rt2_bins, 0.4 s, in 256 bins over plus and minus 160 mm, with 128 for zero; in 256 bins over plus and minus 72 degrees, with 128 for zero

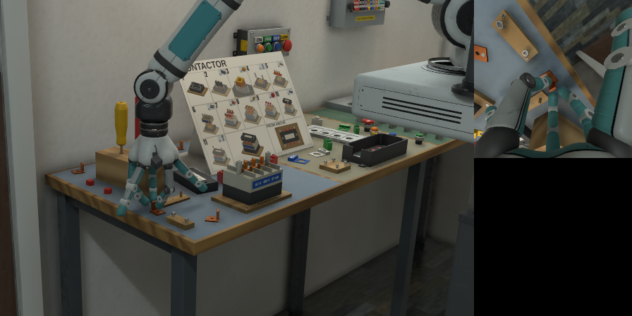R 542 364 26, 0 0 -100, 100 -2 0, 18, tips 0 -17 147, 113 -36 129, 10 14 146, -10 13 146, -112 -36 131. Base. Camera -470 1220 548, 64 -71 -30, -73 -68 4

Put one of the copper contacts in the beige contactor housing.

0 128 128 127 128 128 128 237 128 132 128 128 128 128 126 126 129 129 126 129 128 128 128 128 128 128
